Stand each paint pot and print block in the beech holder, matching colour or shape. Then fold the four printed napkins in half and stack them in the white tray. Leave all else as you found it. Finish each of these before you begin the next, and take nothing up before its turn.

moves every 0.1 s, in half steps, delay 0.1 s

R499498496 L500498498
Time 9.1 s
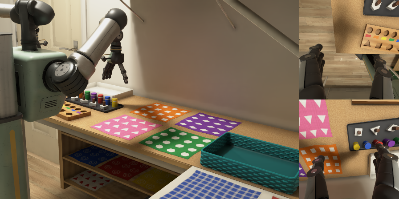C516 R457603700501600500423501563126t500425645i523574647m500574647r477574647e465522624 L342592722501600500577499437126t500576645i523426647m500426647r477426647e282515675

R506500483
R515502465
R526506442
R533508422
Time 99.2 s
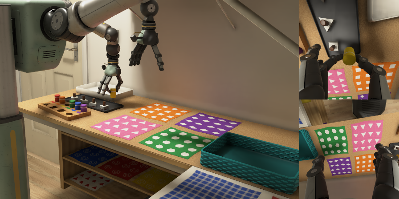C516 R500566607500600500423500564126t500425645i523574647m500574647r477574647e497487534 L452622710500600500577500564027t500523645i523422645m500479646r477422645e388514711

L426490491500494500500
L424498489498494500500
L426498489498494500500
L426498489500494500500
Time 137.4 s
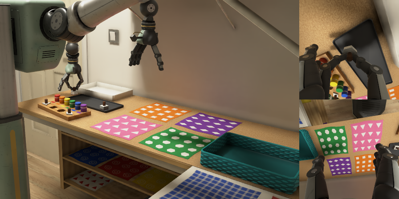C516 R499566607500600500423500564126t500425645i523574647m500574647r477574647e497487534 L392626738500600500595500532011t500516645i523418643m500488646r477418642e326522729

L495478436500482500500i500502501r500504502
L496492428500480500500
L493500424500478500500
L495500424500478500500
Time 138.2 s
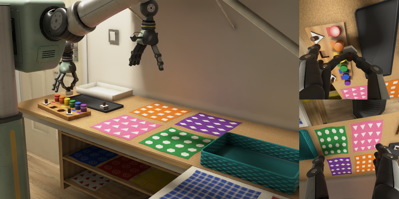C516 R499566607500600500423500564126t500425645i523574647m500574647r477574647e497487534 L391621709500600501581499558011t500516645i523421645m500488646r477423645e327521729

L493498426500478500500e542488500
L495498426500478500500
L493500424500478500500
L493500424500476498500
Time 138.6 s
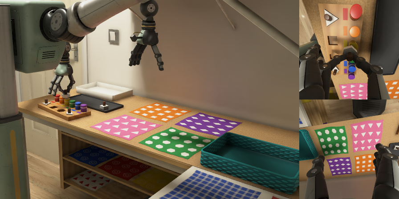C516 R499566607500600500423500564126t500425645i523574647m500574647r477574647e496487534 L390621692500600501571499571011t500516645i523421645m500488646r477423645e336519730

L493504426498476500500e566502493
L494510432498478500500e575494487
L495530452e559506489
L496546474e534532495
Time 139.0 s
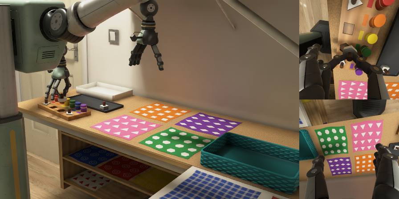C516 R499566607500600500423500564126t500425645i523574647m500574647r477574647e496487534 L389622676500600501557499582011t500516645i523421645m500488646r477423645e350520728

L497542490
L494530499500498500500
L496514501
hold
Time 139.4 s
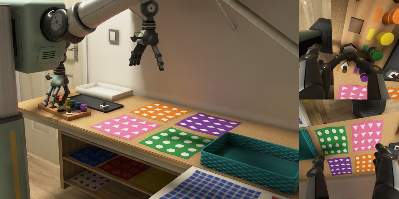C516 R499566607500600500423500564126t500425645i523574647m500574647r477574647e496487534 L389631673500600501556499583011t500516645i523421645m500488646r477423645e355526727

hold
hold
hold
hold
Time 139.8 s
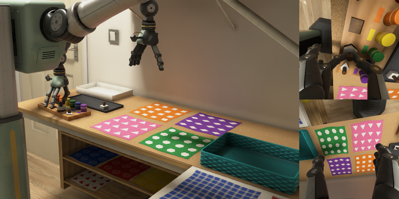C516 R499566607500600500423500564126t500425645i523574647m500574647r477574647e496487534 L389631673500600501556499583011t500516645i523421645m500488646r477423645e355526727

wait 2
L498502498
L496504501
L496504501498500500500
L498504500
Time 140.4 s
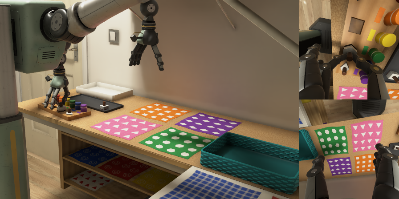C516 R499566607500600500423500564126t500425645i523574647m500574647r477574647e496487534 L389632673499600501556499583011t500516645i523421645m500488646r477423645e355527727

L498504500
hold
hold
hold
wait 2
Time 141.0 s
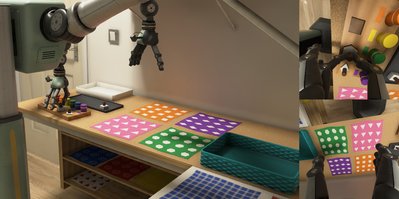C516 R499566607500600500423500564126t500425645i523574647m500574647r477574647e496487534 L389633673499600500556500583011t500516645i523421645m500488646r477423645e354528728

hold
hold
hold
L496500501
L494500501
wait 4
L500500498
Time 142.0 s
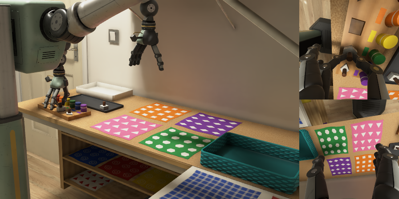C516 R499566607500600500423500564126t500425645i523574647m500574647r477574647e496487534 L388633673499600500556500583011t500516645i523421645m500488646r477423645e354528728

hold
L498502498
L498504498
L498504500
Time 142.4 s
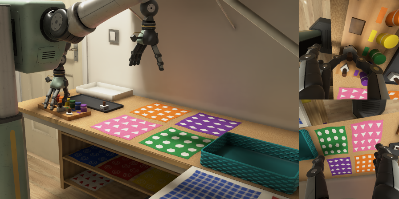C516 R499566607500600500423500564126t500425645i523574647m500574647r477574647e496487534 L389634673499600500556500583011t500516645i523421645m500488646r477423645e354528728

L498504500
L498506498
L498508498
L498508500
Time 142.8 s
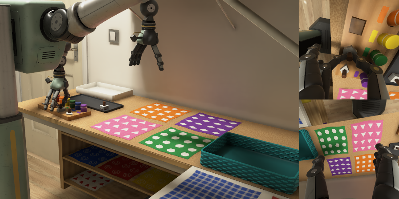C516 R499566607500600500423500564126t500425645i523574647m500574647r477574647e496487534 L389635673499600500556500583011t500516645i523421645m500488646r477423645e354529728

L498506500
L498506498
hold
hold
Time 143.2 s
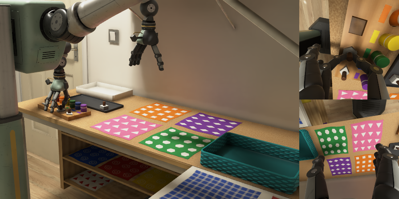C516 R499566607500600500423500564126t500425645i523574647m500574647r477574647e496487534 L389637673499600500556500583011t500516645i523421645m500488646r477423645e354531728

Lt500494498m500509497
Lt500498499m500503499
Lt500501500m500499500
hold
Lt500501500m500499500
Lt500501500
L498500500t500503500m500497500
Lt500507500i500492496m500492500r500492496
Lt500510500i500486492m500489500r500486492
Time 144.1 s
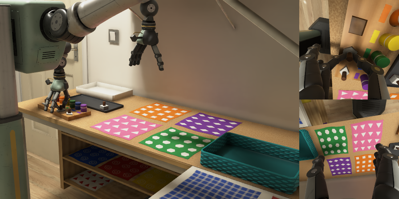C516 R499566607500600500423500564126t500425645i523574647m500574647r477574647e496487534 L389637673499600500556500583017t500520645i523421645m500485647r477422645e354531728

Li500486492m500490500r500486492
Lt500504500i500488492r500487492
Li500491493r500490493
Li500492493r500492494
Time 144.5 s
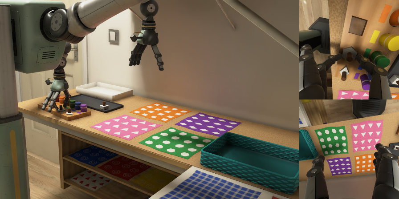C516 R499566607500600500423500564126t500425645i523574647m500574647r477574647e496487534 L389637673499600500556500583036t500528645i523404635m500474647r477406636e354531728

Li500493494r500493495
hold
Li500496496
hold
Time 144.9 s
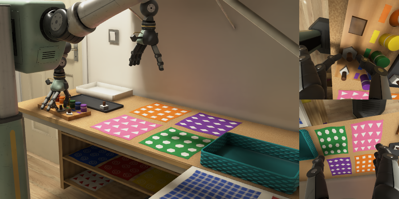C516 R499566607500600500423500564126t500425645i523574647m500574647r477574647e496487534 L389637673499600500556500583037t500528645i523398630m500473647r477398629e354531728

hold
L496482499
L498462500
L509448505
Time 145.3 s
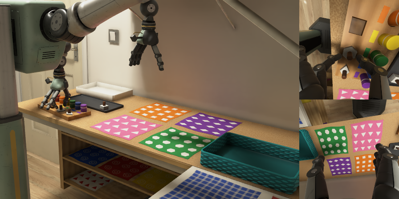C516 R499566607500600500423500564126t500425645i523574647m500574647r477574647e496487534 L388634673500600500556500583037t500528645i523397629m500473647r477397629e354530728

L520446511500502502500
L539466521500504502500e510460499
L557488528500506500500
L565498533500508500500
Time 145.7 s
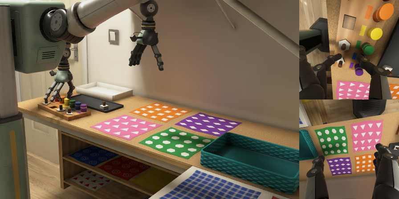C516 R499566607500600500423500564126t500425645i523574647m500574647r477574647e496487534 L395625677499600500557500582037t500528645i523397629m500473647r477397629e355521727

L565500533500508500500
L565500533500506498500
L565498531500506498500
L563498531500508500500
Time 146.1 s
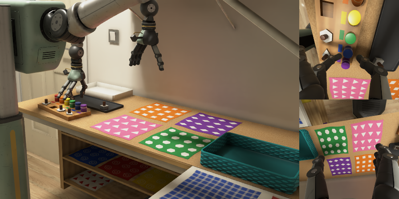C516 R500566607500600500423500564126t500425645i523574647m500574647r477574647e496487534 L411625684499600500562501579037t500528645i523397629m500473647r477397629e360520726

L563498531500508500500e536494487
L565500533500506498500e534494487
L565500533502506498500
L561500532502506498500
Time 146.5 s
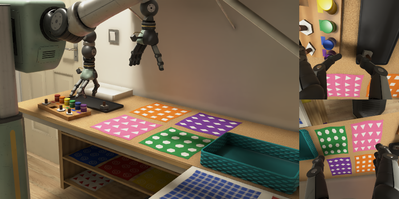C516 R500566607500600500423500564126t500425645i523574647m500574647r477574647e496487534 L425625692499600499566501575037t500528645i523397629m500473647r477397629e368519723

L563500533500508498500
L559510530500508500500
L552522525
L530540514502502498500
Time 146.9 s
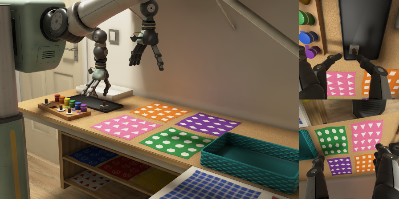C516 R499566607500600500423500564126t500425645i523574647m500574647r477574647e496487534 L439627699499600500570501572037t500528645i523397629m500473647r477397629e376520719

L509550505
L496544503
L496528501
L496512499
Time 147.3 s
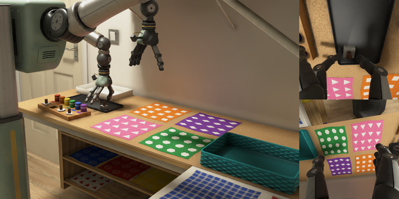C516 R499566607500600500423500564126t500425645i523574647m500574647r477574647e496487534 L442637700500600500570500571037t500528645i523397629m500473647r477397629e380526717

L498502498
hold
hold
hold
Lt500498500m500502500
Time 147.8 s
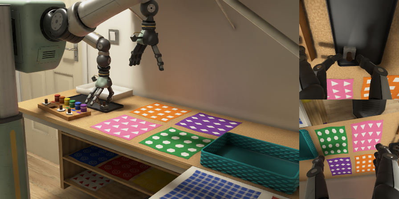C516 R500566607500600500423500564126t500425645i523574647m500574647r477574647e496487533 L442638700500600500570500571037t500528645i523397629m500473647r477397629e381527717

Lt500495500m500506500
Lt500495500
Lt500495500m500506500
Lt500495500m500506500
L498500500t500495500m500506500
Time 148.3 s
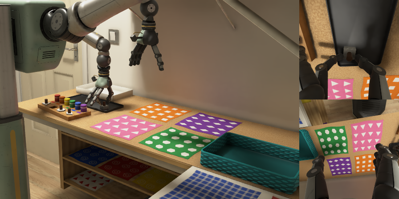C516 R500566607500600500423500564126t500425645i523574647m500574647r477574647e496487534 L442638700500600500570500571027t500523645i523397629m500479647r477397629e381527717

Lt500495500m500506500
Lt500495500m500506500
Lt500495500m500506500
Lt500497500m500503500
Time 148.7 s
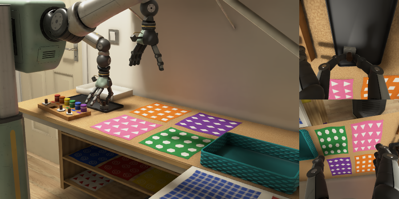C516 R500566607500600500423500564126t500425645i523574647m500574647r477574647e496487534 L442638700500600500570500571015t500518645i523397629m500486647r477397629e381528717

Lt500497498i500501501m500506497r500501501
Lt500494497i500504503m500511495r500504503
Lt500492496i500506505m500514493r500506505
Li500506505m500513495r500506505
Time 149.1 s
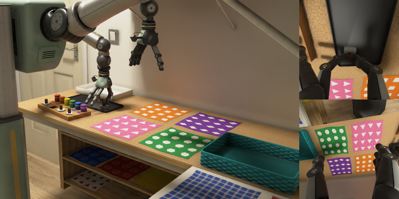C516 R500566607500600500423500564126t500425645i523574647m500574647r477574647e496487534 L442638700500600500570500571012t500517645i523399630m500487647r477399630e381528717

Lt500491497i500506505m500513495r500506505
Li500506505r500506505
Lt500492497i500507504r500507505
Li500507504r500506504
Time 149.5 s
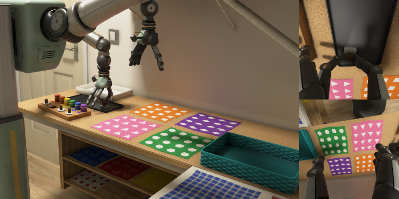C516 R500566607500600500423500564126t500425645i523574647m500574647r477574647e496487534 L442638700500600500570500571011t500516644i523406636m500488647r477406636e381528717

Li500507504
Li500507504r500504502
hold
Li500506503r500504502
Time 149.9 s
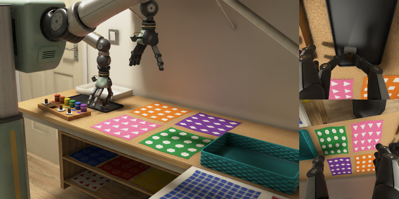C516 R500566607500600500423500564126t500425645i523574647m500574647r477574647e496487534 L442638700500600500570500571011t500516644i523414641m500488647r477412641e381528717

Li500505503r500505502
hold
Li500503502r500505502
hold
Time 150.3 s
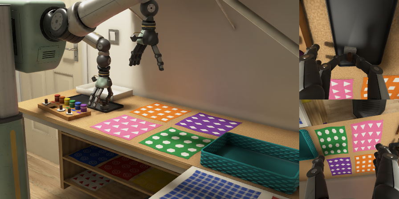C516 R500566607500600500423500564126t500425645i523574647m500574647r477574647e496487534 L442638700500600500570500571011t500516644i523420644m500488647r477418643e381528717

hold
L498480500
L498458500
L496438501e494456503
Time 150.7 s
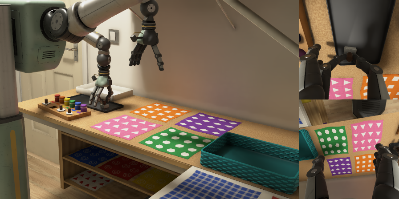C516 R500566607500600500423500564126t500425645i523574647m500574647r477574647e496487534 L442635700500600500570500571011t500516644i523422645m500488647r477421644e380527717

L492430499
L471442494
L444462490498498502500
L430480488
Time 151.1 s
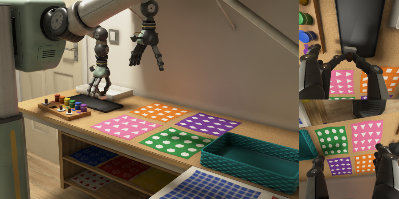C516 R500566606500600500423500564126t500425645i523574647m500574647r477574647e497487534 L438622699500600500570500571011t500516644i523422645m500488647r477421644e377518719

L423492487
L421500485500498500500
L421500483
L421498483498498502500
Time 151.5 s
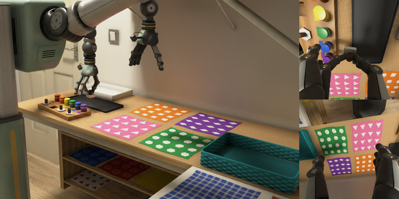C516 R499566607500600500423500564126t500425645i523574647m500574647r477574647e497487534 L422621696500600500569500572011t500516644i523422645m500488647r477421644e364516724

L421498485498498502500
L421500485498498502500e447496512
L421500485500498502500
L421498485500498502500
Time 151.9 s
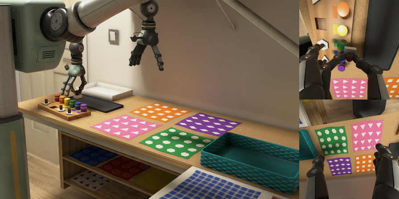C516 R499566607500600500423500564126t500425645i523574647m500574647r477574647e497487533 L404621693498600499568502573011t500516644i523422645m500488647r477421644e352516728

L421498485498496500500
L421500485
L423500485500498502500
L423504485500498502500
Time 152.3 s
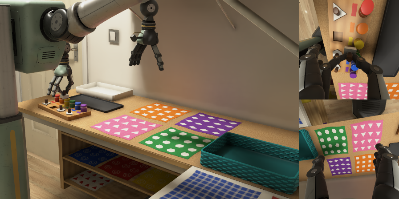C516 R499566607500600500423500564126t500425645i523574647m500574647r477574647e496487534 L388621689498600499566502575011t500516644i523422645m500488647r477421644e338517729

L431514486e447510500
L454534488
L479548493
L493544495498500502500
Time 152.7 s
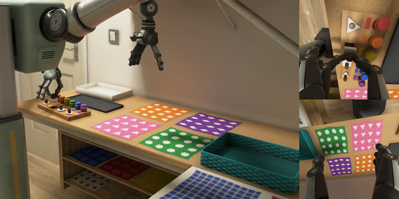C516 R499566607500600500423500564126t500425645i523574647m500574647r477574647e496487534 L375627686498600499566503575011t500516644i523422645m500488647r477421644e328520729

L498530498
L498516498
hold
hold
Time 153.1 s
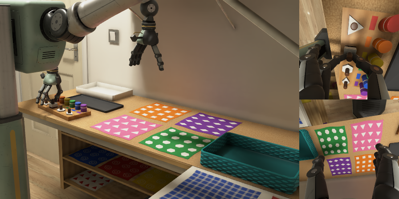C516 R499566607500600500423500564126t500425645i523574647m500574647r477574647e496487534 L375632686497600498566504575011t500516644i523422645m500488647r477421644e329525730

hold
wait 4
L500498498
hold
hold
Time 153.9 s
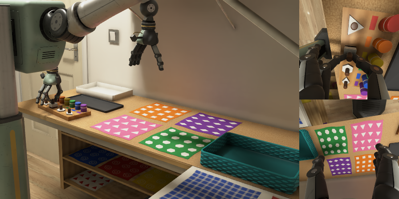C516 R499566607500600500423500564126t500425645i523574647m500574647r477574647e496487534 L375632686497600498566504575011t500516644i523422645m500488647r477421644e329525730

hold
L500502500502498500500
hold
L500504498
L500504498
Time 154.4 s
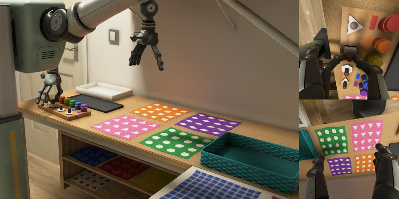C516 R499566607500600500423500564126t500425645i523574647m500574647r477574647e496487534 L375633686497600499565503576011t500516644i523422645m500488647r477421644e330525730

hold
L498502500502500500500
hold
hold
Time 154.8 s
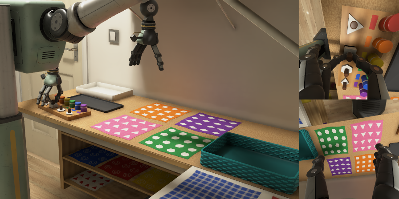C516 R499566607500600500423500564126t500425645i523574647m500574647r477574647e496487534 L375634686497600500565502576011t500516644i523422645m500488647r477421644e331526730

L500498498
hold
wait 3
L496500499
hold
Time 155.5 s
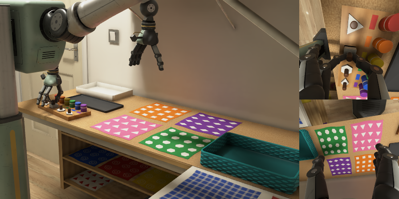C516 R499566607500600500423500564126t500425645i523574647m500574647r477574647e496487534 L376634686497600500565502576011t500516644i523422645m500488647r477421644e331526730

L498502498
L498504498
L498504500
L498504500
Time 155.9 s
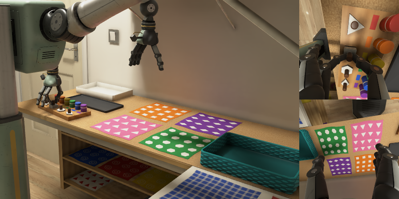C516 R499566607500600500423500564126t500425645i523574647m500574647r477574647e496487534 L375634686497600500565502576011t500516644i523422645m500488647r477421644e331526730

L498506498
L500508498
L500508500
L498506500
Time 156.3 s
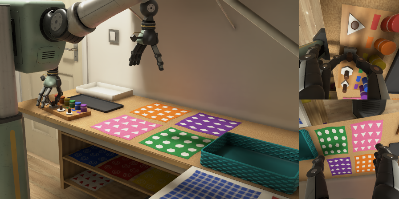C516 R499566607500600500423500564126t500425645i523574647m500574647r477574647e496487534 L375636686497600500565502576011t500516644i523422645m500488647r477421644e331528730

L498506498
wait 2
Lt500494499m500510496r500501501
Lt500498500m500504499r500501500
Lt500501500m500499500r500500499
Lr500499500
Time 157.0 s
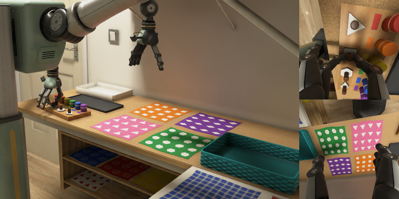C516 R499566607500600500423500564126t500425645i523574647m500574647r477574647e496487534 L375637686497600500565502576012t500517645i523422645m500487647r477422645e331528730

Lm500499500r500499500
Lt500501500m500499500
Lt500503500m500497500
Lt500508500i500492496m500492500r500492496
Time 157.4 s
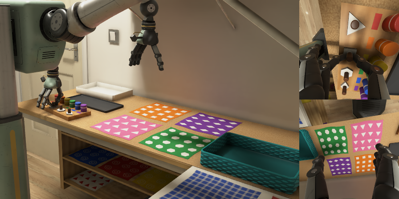C516 R499566607500600500423500564126t500425645i523574647m500574647r477574647e496487534 L375637686497600500565502576015t500518645i523422645m500486647r477421644e331528730

Lt500510500i500486492m500489500r500486492
Li500486492m500490500r500486492
Li500487491m500494500r500487491
Lt500502500i500488491r500489492
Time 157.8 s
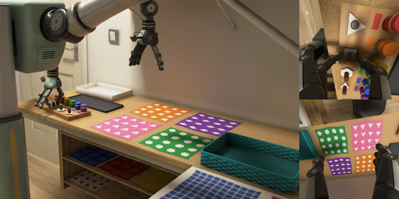C516 R499566607500600500423500564126t500425645i523574647m500574647r477574647e496487534 L375637686497600500565502576034t500527645i523409638m500475647r477407637e331528730

Li500491493
Li500494495r500496496
Lr500498498
hold
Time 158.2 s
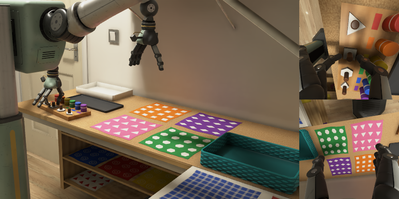C516 R499566607500600500423500564126t500425645i523574647m500574647r477574647e496487534 L375637686497600500565502576037t500528645i523399630m500473647r477399630e331528730

hold
hold
L498476500
L498454502500500498500
L498446502499498496500e484460498
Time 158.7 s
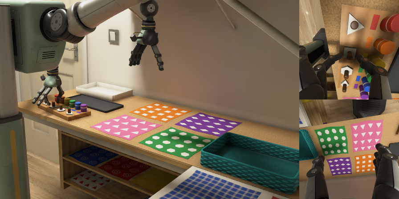C516 R499566607500600500423500564126t500425645i523574647m500574647r477574647e496487534 L375634686497600500565502576037t500528645i523398629m500473647r477397629e331527730

L498448500501498496500e488460498
L500456502e486474498
L500468502e488480500
L500482500
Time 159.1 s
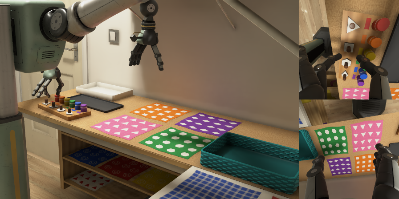C516 R499566607500600500423500564126t500425645i523574647m500574647r477574647e496487534 L376624687500600500564500577037t500528645i523398629m500473647r477397629e327520729

hold
L498500498
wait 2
Lt500507502i500504503m500493501r500504503
Lt500522505i500512510m500481503r500513510
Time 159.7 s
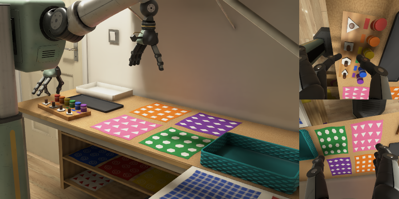C516 R499566607500600500423500564126t500425645i523574647m500574647r477574647e497487534 L376622687499600500564500577037t500528645i523398629m500473647r477397629e327518729

Lt500538502i500521514m500465502r500522514
Lt500537499i500522513m500464499r500524514
Lt500530495i500518509
Lt500516496m500484497
